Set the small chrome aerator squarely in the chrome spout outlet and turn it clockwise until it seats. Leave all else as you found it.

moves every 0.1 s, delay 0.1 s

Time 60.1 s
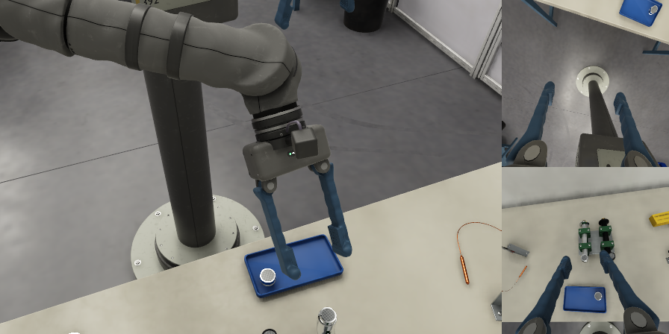C546 R522626328528576442410500457060e423563383 L530600440500600500410500455124e590567489

done
